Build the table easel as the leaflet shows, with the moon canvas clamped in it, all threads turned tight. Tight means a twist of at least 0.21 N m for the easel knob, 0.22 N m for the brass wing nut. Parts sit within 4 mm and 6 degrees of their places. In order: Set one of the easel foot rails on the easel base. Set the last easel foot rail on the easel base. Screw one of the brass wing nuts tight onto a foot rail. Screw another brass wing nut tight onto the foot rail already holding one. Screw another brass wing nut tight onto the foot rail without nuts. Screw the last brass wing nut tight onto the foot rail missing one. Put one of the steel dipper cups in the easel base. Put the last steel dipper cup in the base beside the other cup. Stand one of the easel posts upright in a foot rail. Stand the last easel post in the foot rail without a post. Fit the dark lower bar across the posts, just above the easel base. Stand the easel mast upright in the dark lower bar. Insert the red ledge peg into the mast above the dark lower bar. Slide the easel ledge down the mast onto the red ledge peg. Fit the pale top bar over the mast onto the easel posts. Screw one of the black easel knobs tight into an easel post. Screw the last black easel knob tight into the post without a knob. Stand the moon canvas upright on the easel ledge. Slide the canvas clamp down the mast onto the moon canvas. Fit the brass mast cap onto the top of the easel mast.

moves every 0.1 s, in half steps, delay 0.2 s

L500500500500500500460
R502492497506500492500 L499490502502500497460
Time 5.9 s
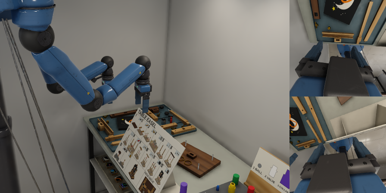C522 R505653595500600500535500406094e451619541 L454675666500600500535500406094e393633617

R508478491512500479500 L497472508506498494460
R512454475512502467500 L495442518514494490460
R519426457511504459500 L493410529522490481468
R524406446510504453500 L491386535526490476500
R527394439508506450500 L490374539528490473500
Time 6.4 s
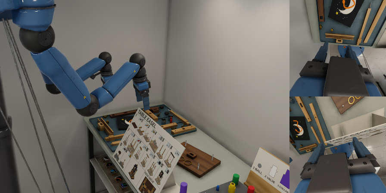C522 R507645591519598508535501406094e447623536 L454666669507599508538505408053e392634617

R529388435510506446500 L491368542529488471500
R531384436511504445500 L493366543529488471500
R531382436512504443500 L493366543528488469500
R528380437514504440500 L491364542528488469500
R526380436515504438500 L491368542527490470500
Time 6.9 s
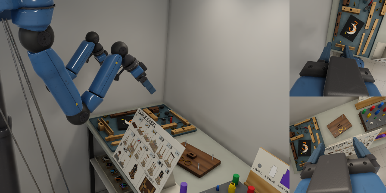C522 R515615574563576515529495405094e439629528 L451630680530589536551517416043e391634618

R525378435517502439500 L491376538525492471500
R530386438516502441500 L493402529518494476500
R537402445513502446500 L495436518513496485500
R541408446511502447500 L499466512507498493500
R540404445513500446500 L501486506
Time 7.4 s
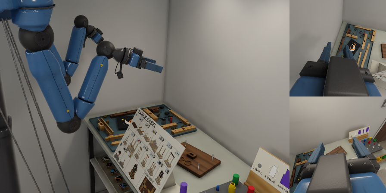C522 R522583557594528521524494403094e433633518 L448599690547569556562519424043e397630629

R531392439518500442500
R520372431521498437500
R503360427521498437500
R486356428521500437500
R483384443516500448500
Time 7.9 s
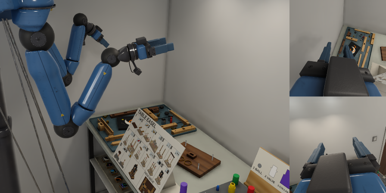C522 R530553540594473522522497402094e431634511 L448596691548567557563520425043e398629631

R491428463511500466500
R500464483505500482500
R502488494
hold
hold
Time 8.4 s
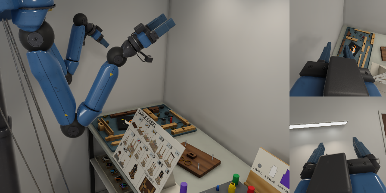C522 R527531529579442518522500402094e438632509 L448596691548567557563520425043e398629631

B500500499
B502499494
B504498485
B507496474
B510494464
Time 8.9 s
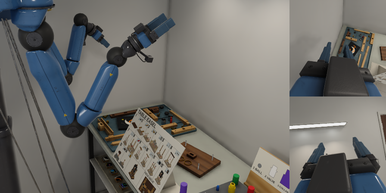C522 R527530528579441517521500402094e439632508 L449596690548567557562519424043e399629631

B512493455
L505500496 B514492447
B516490440
B517489434
B518489428
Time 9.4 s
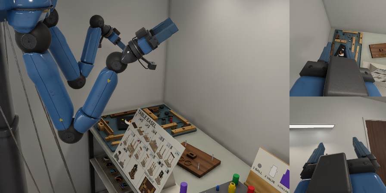C522 R529531504581441505506500400094e439632498 L476596677556567549550520416043e418629625

B519488425
B520488423
B520487422
B520487423
B519488425
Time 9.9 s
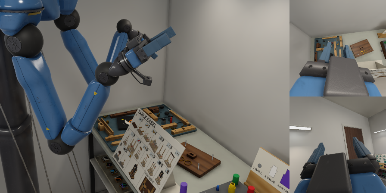C522 R523531461579441483478500402094e435632480 L520596641567567532525520405043e449629607

B518489428
B517489432
B516490439
B514492446
B512493454
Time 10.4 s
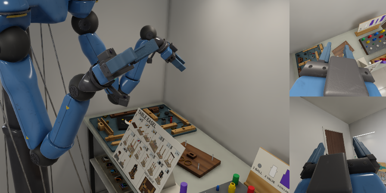C522 R503531416570441460450500414094e425632463 L555596589574567510495520402043e475629581

R499498504 B510495463
B508496472
B505498482
hold
hold
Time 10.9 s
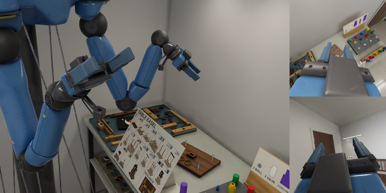C522 R490531398564441450438500421094e418632455 L565596562575567499481520404043e487629563

hold
hold
hold
hold
E501500
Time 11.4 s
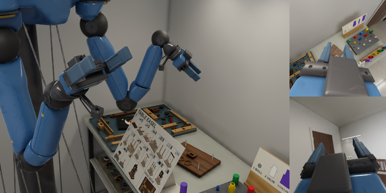C522 R488530398563441449437500422094e417632454 L566596560575567498480519404043e488629562

E516495
E545487
E579477
E606469
E618465
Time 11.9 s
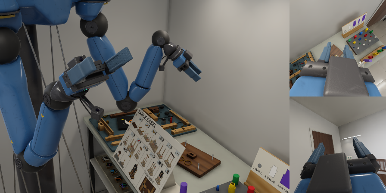C522 R488531397563441449437500422094e418632454 L566596560575567498480520404043e488629562

E612467
E588474
E553484
hold
hold
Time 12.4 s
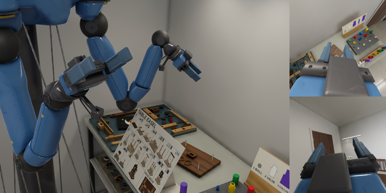C522 R488531397563441449437500422094e418632454 L566596560575567498480520404043e488629562

hold
hold
hold
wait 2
R500508500e500508500 L500508500e500508500
R500522500e500522500 L500522500e500522500
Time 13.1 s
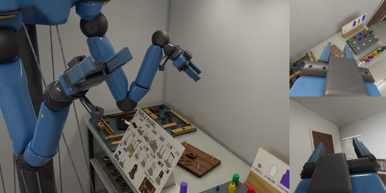C522 R488531397563441449437500422094e418632454 L566596560575567498480520404043e488629562

R500536500e500536500 L500536500e500536500
R500546500e497542503 L500546500e494544499
R500552500e490544507 L500552500e488546501
R500546500e496542505 L500544500e494542499
R500540500e500540500 L499538502e500540500
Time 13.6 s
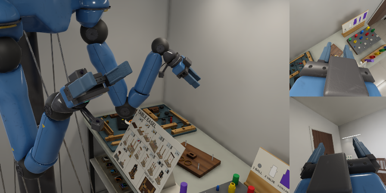C522 R488540397563441449437500422094e417640455 L566605560574567498480520404043e487636562

R499536502e503540499 L497536501e502540501
R499540502e500540500 L500540500e500540500
R500538500e501540498 L500540500e502540501
R500540500e501540498 L500540500e500540500
R498540499e500540500 L500538500e502540501
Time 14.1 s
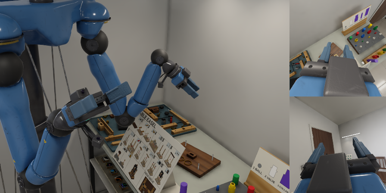C522 R488552398563441449437500422094e416651456 L566617560575567498480520404043e486648562

R498538499e501540498 L500538500e503540499
R500530500e508538493 L500530500e511536500
R500518500e510528492 L500518500e515526500
hold
hold
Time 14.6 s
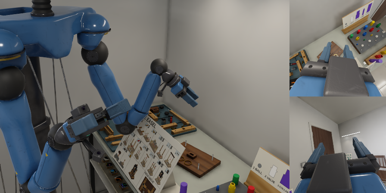C522 R488562397563441449437500422094e417662455 L566627560575567498480520404043e487659562

hold
hold
hold
L516496494
L538490489498498499500
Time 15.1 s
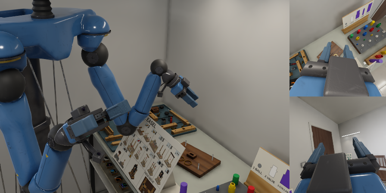C522 R488562397563441449437500422094e418663454 L566627560575567498480520404043e488660562

L566480479496496498500
L588472470495494498500
L601464460495492498500
L604456455495492496500
L601448447495494496500
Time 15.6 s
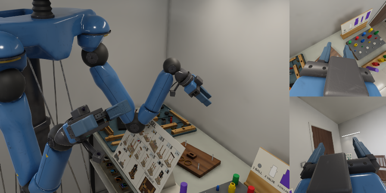C522 R488562397563441449437500422094e417663454 L582622554575566499484517403043e498655559

L597446445495494496500
L587452454495494496500
L577464471496494498500
L563494506500492504500
L549526546502488510500
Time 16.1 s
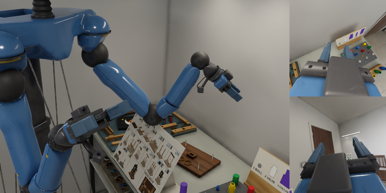C522 R488562397563441449437500422094e418663454 L607610542577564501490513401043e518639550

L536552580502488514500
L525566599503488519500
L516574606503486519500
L508574604501486518500
L502574602501488518500
